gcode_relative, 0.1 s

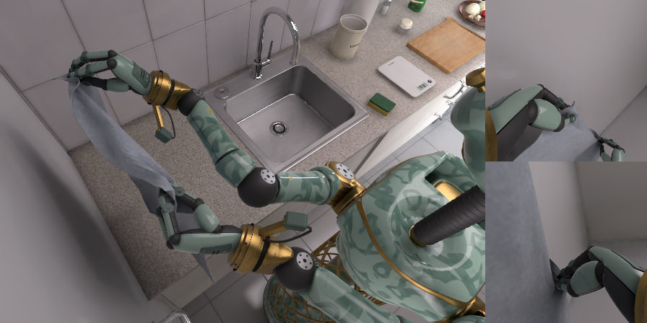R 431 -531 1509, 87 -50 -1, 1 -1 100, 0, tips 12 32 104, 18 39 105, 4 37 105. L 412 -269 1507, -5 -98 19, -99 3 -13, 0, tips 14 -40 102, 19 -46 107, 4 -31 101. Camera 453 -81 1867, -35 -39 -85, -80 60 5

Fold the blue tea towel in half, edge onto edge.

G4 P0
